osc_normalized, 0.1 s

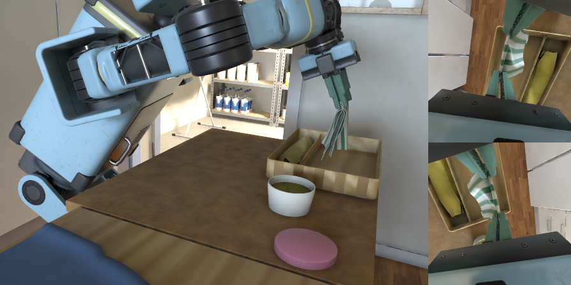R 593 -138 998, 43 6 -90, 89 -21 41, 4. L 615 -47 996, 35 -25 -90, -89 21 -41, 6. Base. Camera 462 -955 1129, -17 94 -29, 98 19 5

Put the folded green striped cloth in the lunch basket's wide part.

[0.100, -0.027, -0.018, -0.026, -0.102, 0.000, 0.99, 0.100, -0.028, -0.018, -0.027, -0.105, -0.007, 0.87, 0.000, 0.000, 0.000]
